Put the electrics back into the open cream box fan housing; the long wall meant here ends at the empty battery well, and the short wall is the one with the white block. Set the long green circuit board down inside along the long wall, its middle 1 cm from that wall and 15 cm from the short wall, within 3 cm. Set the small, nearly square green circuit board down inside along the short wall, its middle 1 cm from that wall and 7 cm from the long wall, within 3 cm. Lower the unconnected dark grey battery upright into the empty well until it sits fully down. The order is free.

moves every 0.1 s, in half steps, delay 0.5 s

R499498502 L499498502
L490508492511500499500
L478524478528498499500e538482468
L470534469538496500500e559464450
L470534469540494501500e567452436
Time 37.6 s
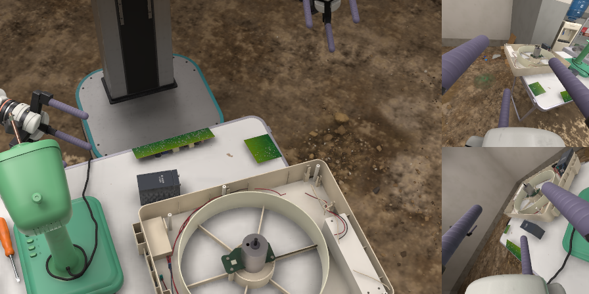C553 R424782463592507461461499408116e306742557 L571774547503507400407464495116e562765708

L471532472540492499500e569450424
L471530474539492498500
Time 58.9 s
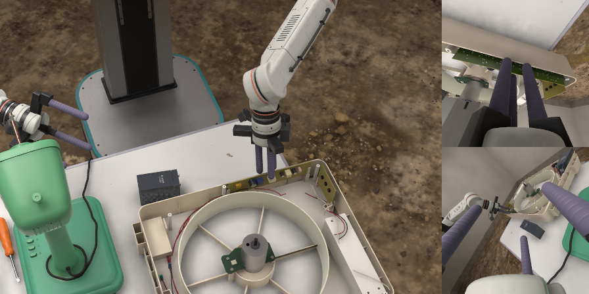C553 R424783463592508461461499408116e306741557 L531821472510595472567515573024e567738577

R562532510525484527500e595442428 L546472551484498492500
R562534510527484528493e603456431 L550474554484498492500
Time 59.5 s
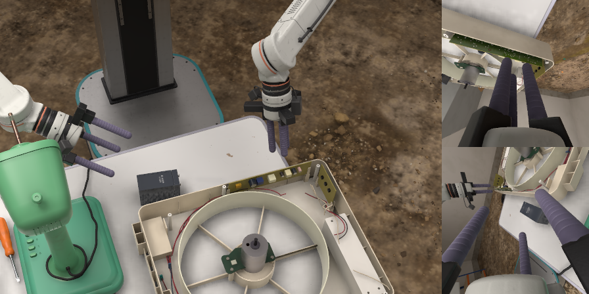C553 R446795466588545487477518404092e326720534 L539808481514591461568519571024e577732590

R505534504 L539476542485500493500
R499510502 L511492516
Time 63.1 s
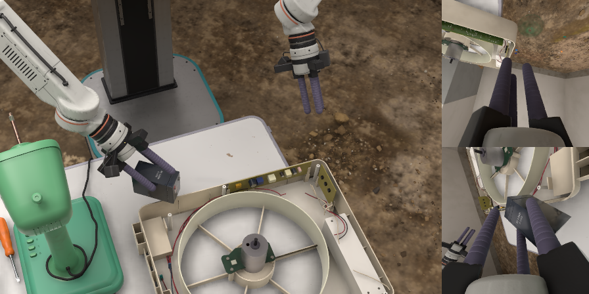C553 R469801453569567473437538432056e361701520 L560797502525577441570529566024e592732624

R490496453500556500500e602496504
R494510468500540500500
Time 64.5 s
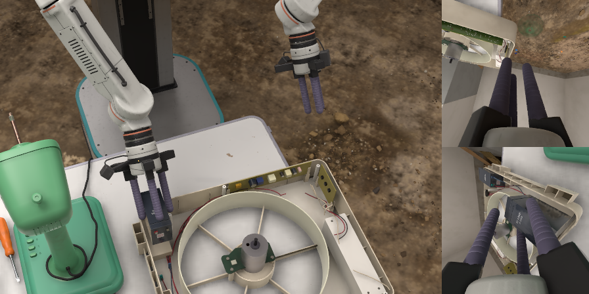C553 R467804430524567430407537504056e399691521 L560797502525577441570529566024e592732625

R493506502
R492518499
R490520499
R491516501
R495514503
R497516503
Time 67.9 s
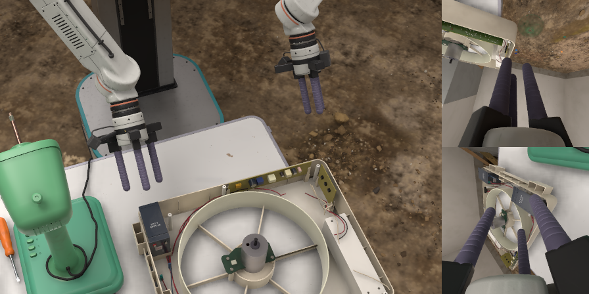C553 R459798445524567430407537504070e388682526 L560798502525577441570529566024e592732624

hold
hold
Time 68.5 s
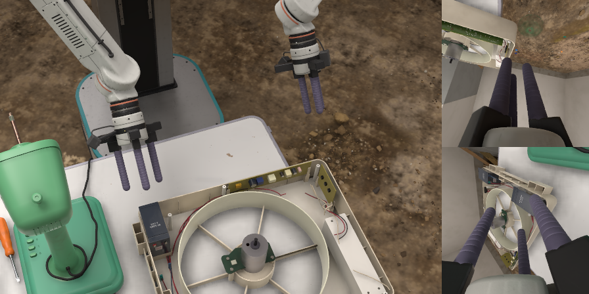C553 R459798445524567430407537504070e388682526 L560797502525576441570529566024e592732624

hold
hold
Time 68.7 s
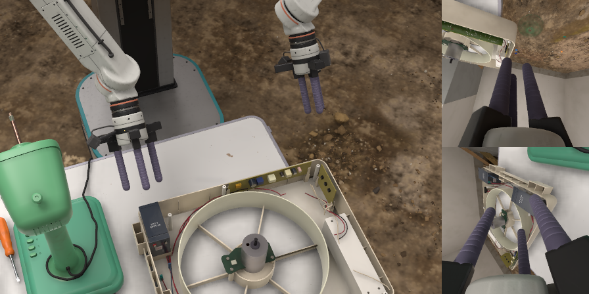C553 R459798445524567430407537504070e388682526 L560797502525576440570529566024e592732624

done
